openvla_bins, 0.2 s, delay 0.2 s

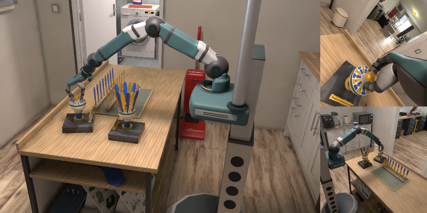R -447 -57 1650, -3 84 54, -100 -5 3, 35, tips 15 21 124, 24 71 126, 6 72 125. Base. Camera 882, 3 -89 -45

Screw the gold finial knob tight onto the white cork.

128 129 128 148 107 122 94 128 128 128 128 128 128 128 128 128 128 128 128
